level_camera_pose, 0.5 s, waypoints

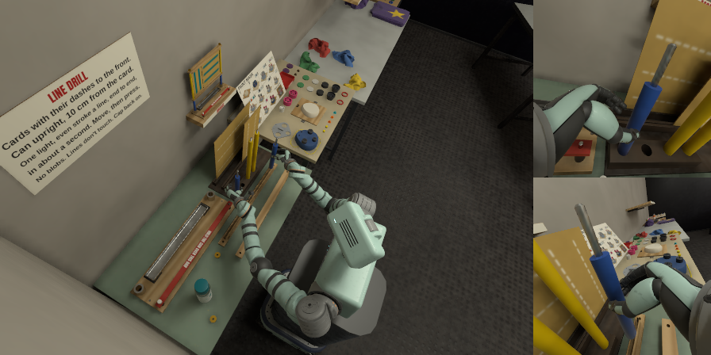R 165 1232 945, -77 50 41, 47 0 88, 20, tips 13 23 104, 18 55 106, 3 55 105. L -28 1337 795, 20 50 84, 97 0 -23, 41, tips 13 -13 105, 17 -66 105, 4 -66 105. Base. Camera 1481, 8 84 54, 100 -10 0
R541808486423550541547500588020t500500500i500500500m500500500 L493834449520550584597500477041t500500500i500500500m500500500 B500500500

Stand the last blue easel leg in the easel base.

R541808486424551541548499588006t503522492i499483494m500493497 L494837454520550584597500477040t500499500
